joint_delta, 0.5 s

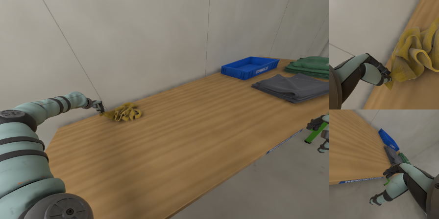R joints 76 55 -39 104 76 -98 79, 640 -168 112, 14 1 -99, 99 10 14, 68, tips 13 -1 105, 17 80 105, 4 80 105. L joints 43 110 -64 58 143 -32 -5, 447 792 79, 8 12 -99, -83 -55 -13, 0, tips 12 -29 105, 18 -41 105, 3 -41 106. Torso joints 130. Base. Head 35 22. Camera 222 55 451, 62 53 -58, 55 -82 -16

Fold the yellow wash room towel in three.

R500500500500500500500499t500500500i500500500m500500500 L499549514604426557570500t504469485i497520489m501511493 B500500500
